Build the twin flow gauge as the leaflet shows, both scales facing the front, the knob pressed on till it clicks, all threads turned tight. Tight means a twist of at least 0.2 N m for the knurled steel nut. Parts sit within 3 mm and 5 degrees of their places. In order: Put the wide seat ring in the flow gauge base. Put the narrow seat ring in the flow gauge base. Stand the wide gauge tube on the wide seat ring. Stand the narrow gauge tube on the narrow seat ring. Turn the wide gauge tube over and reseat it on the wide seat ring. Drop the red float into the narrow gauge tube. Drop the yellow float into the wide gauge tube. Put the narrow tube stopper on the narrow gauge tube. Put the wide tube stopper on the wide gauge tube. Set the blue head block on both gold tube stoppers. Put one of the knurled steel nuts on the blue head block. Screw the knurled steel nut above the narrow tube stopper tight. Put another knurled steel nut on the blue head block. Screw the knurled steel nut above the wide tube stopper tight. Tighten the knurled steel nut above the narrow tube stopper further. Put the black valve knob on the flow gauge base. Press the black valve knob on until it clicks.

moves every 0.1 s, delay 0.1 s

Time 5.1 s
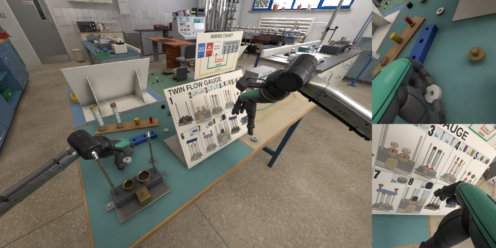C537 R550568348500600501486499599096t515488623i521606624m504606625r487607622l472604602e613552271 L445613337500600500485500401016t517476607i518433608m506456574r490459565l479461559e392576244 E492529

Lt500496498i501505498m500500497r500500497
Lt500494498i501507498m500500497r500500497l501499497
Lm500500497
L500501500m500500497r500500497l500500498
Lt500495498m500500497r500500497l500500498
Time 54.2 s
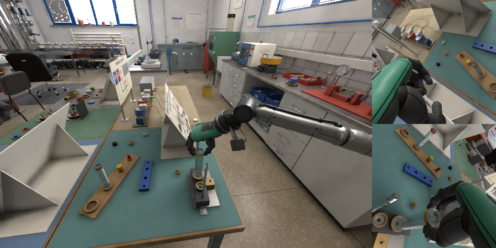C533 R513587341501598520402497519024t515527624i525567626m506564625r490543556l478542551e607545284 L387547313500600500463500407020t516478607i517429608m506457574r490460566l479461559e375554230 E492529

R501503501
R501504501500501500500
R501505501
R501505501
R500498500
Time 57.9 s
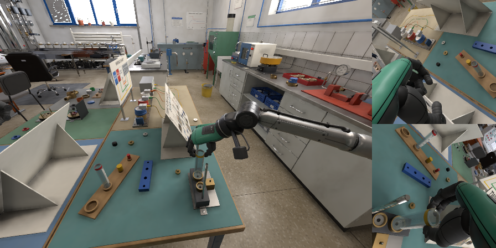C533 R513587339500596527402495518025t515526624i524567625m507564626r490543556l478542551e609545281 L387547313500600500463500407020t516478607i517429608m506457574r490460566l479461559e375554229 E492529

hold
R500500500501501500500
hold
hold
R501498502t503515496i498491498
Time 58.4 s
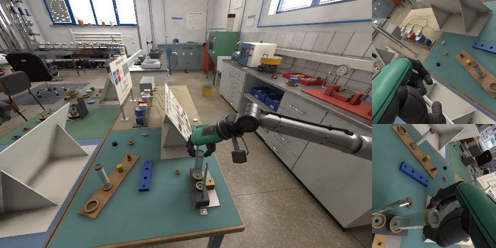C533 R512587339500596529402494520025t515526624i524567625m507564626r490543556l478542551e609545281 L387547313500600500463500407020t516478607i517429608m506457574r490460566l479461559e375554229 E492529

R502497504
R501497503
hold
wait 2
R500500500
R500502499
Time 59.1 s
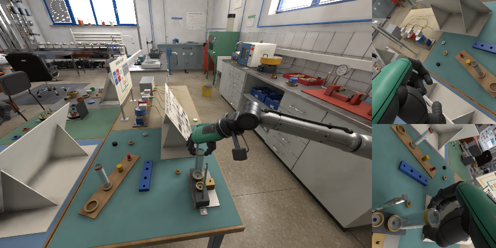C533 R513586340500596529402494520025t516527624i524567626m507565626r490543556l478542551e609545281 L387547313500600500463500407020t516478607i517429608m506457574r490460566l479461559e375554229 E492529

R500504499
R500505499
R500505499
R500499500t502516496i499489497m499494497
Rt502517496
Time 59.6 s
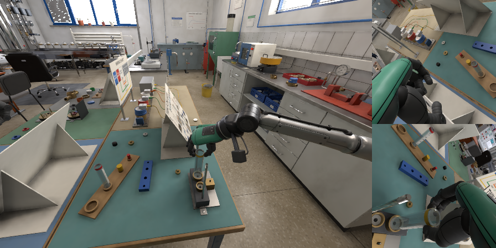C533 R513588340500596529402494520024t515527624i524567626m507564626r490543556l478542551e609545281 L387547313500600500463500407020t516478607i517429608m506457574r490460566l479461559e375554230 E492529

R500500501
hold
Rt502517495
hold
hold
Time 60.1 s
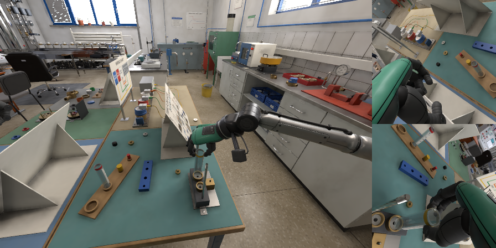C533 R513587340500596529402494520024t515527624i524567626m506564625r490543556l478542551e609545281 L387547313500600500463500407020t516478607i517429608m506457574r490460566l479461559e375554230 E492529

R500499498
R501497496
R501496495
R501497493t502518495i498488497m500494498
R500499495i498488496
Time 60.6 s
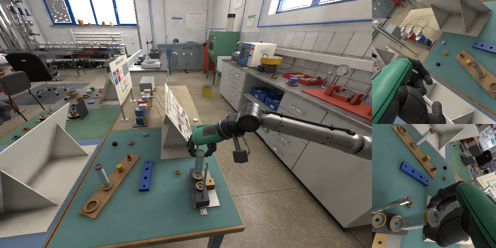C533 R513587338500596529402494520024t515527624i525567626m506564625r490543556l478542551e610545280 L387547313500600500463500407020t516478607i517429608m506457574r490460566l479461559e375554229 E492529

R500500498t502519494
Ri498487496
Rt503519494
hold
R500499501
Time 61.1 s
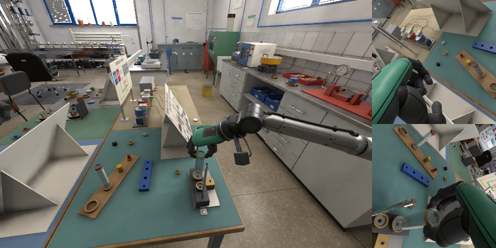C533 R513587337500596529402494520024t515527624i525567625m506564625r490543556l478542551e610545280 L387547313500600500463500407020t516478607i517429608m506457574r490460566l479461559e375554229 E492529

R500499503
R500501503
R500502501
R500503500
R500503500
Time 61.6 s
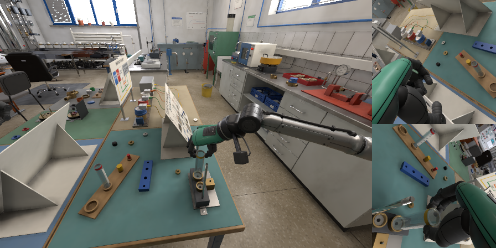C533 R513587338500596529402494520024t515527624i525567625m506564625r490543556l478542551e610545280 L387547313500600500463500407020t516478607i517429608m506457574r490460566l479461559e375554229 E492529

R500504500
R500504499
R500503499
R500503500
R500503500
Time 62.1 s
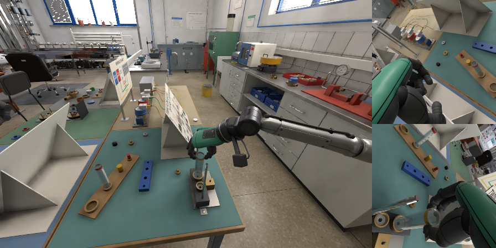C533 R513589338500596529402494520024t515527624i525567625m506564625r490543556l478542551e610546280 L387547313500600500463500407020t516478607i517429608m506457574r490460566l479461559e375554229 E492529

R500503500
R500504499
R500500500
hold
hold
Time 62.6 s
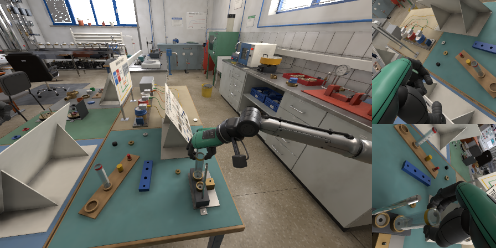C533 R513590338500596529402494520024t515527624i525567625m506564625r490543556l478542551e610546280 L387547313500600500463500407020t516478607i517429608m506457574r490460566l479461559e375554230 E492529

hold
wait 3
R500500501
R500500502
R500500503
R500500503
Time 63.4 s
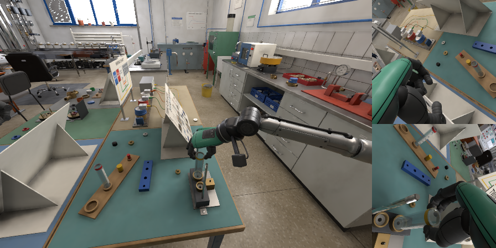C533 R513590339500596529402494520024t515527624i525567625m506564625r490543556l478542551e610546280 L387547313500600500463500407020t516478607i517429608m506457574r490460566l479461559e375554229 E492529

R500500503
R501500503
hold
R500500501
R500500501t504519494i497487496m500493497
hold
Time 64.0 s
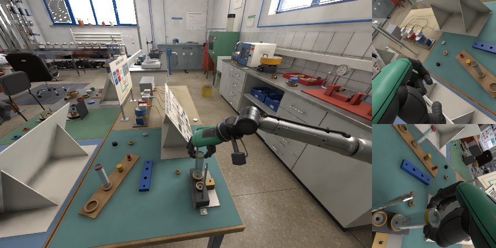C533 R513590340500596529402494520024t515527624i525567625m506564625r490543556l478542551e609546281 L387547313500600500463500407020t516478607i517429608m506457574r490460566l479461559e375554230 E492529

Rt504516496i498489497m500494498
Rt501507498i500495499m500498499
Rt499500500i501500500m500501500
Rt499499500i500501500m500502500
Rt499499500i500502500m500502500
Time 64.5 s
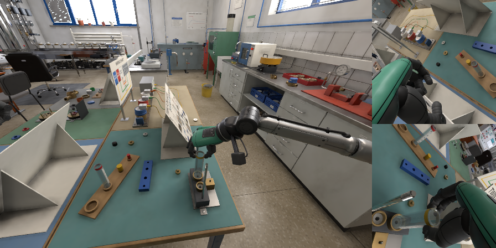C533 R513590340500596529402494520026t515525624i525568625m506565625r490543556l478542551e609546281 L387547313500600500463500407020t516478607i517429608m506457574r490460566l479461559e375554230 E492529

Rt500498500i500502500m500502500
Rt500496500i500504500m500505500
Rt500494500i500506500m500508500r500500503l500499502
Ri499504500r500498506l501498507
Rr500499504
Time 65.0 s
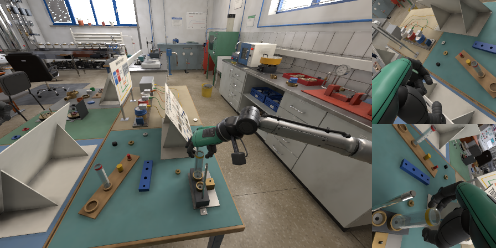C533 R513590340500596529402494520040t515520624i524575626m506574625r490542559l478540553e609546281 L387547313500600500463500407020t516478607i517429608m506457574r490460566l479461559e375554230 E492529

R499500500r500498506l501499506
R496492500500499500500r500498503l500499506
R491483500499498499500r500498503l500500506
R478484500499496499500r500500502l500500503
R462492498500493500500l500501499
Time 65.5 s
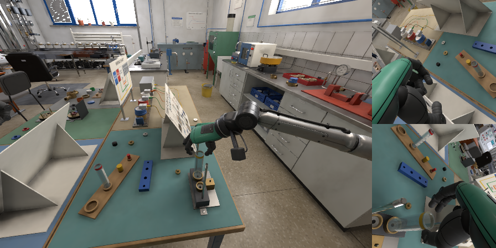C533 R509585340499596529402494517041t515519624i524575625m506575625r490540565l478539562e606546284 L387547313500600500463500407020t516478607i517429608m506457574r490460566l479461559e375554229 E492529

R452499496500491500500l501500498
R448502496500490499500e463503528
R447503496500490499500e459501527
R447502496500490500500e459502523
R448503496500491500500e457504520
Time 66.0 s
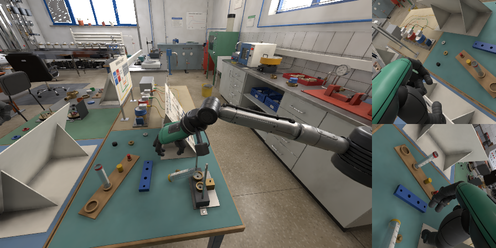C533 R481585338496596527400496499041t515519624i524575625m506575625r490540566l479539560e586547298 L387547313500600500463500407020t516478607i517429608m506457574r490460566l479461559e375554229 E492529

R448502496500491500500e455503517
R448503496500490500500e452501514
R447503496500490501500
R447502496500490501500
R448503496500491500500
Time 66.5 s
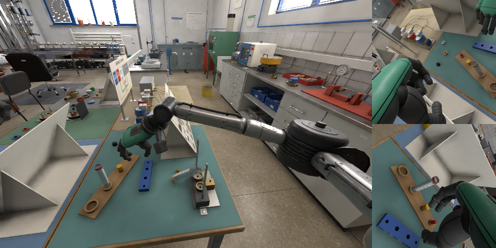C533 R452587336491596525402496481041t515519624i524575625m506575625r490540566l479539560e559549305 L387547313500600500463500407020t516478607i517429608m506457574r490460566l479461559e375554229 E492529

R449503497500491500500
R449502497500491501500
R454502497500491501500e450495491
R460502497501492500500e455489489
R471505499501495500500e466489490
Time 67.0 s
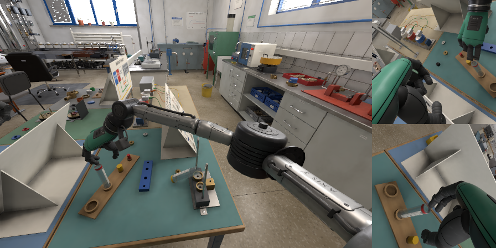C533 R427589334488597523406497465041t515519624i524575625m506575625r490540566l479539560e531547302 L387547313500600500463500407020t516478607i517429608m506457574r490460566l479461559e375554229 E492529

R482511499500497501500e479494493
R492509501
hold
hold
hold
